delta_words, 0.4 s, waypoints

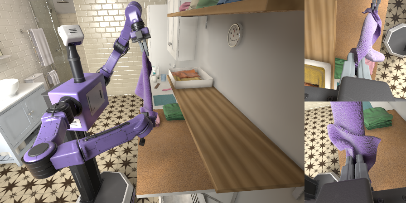R -38 472 680, 9 48 87, 99 -8 -6, 7. L -39 168 847, 24 95 -20, -97 26 3, 7. Base. Camera 1647, -2 47 88, 100 3 0

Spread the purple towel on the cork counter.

R left 1 down 9 near 1 tipaway 1 cw 3 tipleft 5 close 1 L right 5 up 14 near 18 tipaway 2 ccw 1 tipright 1 close 3 B500500500
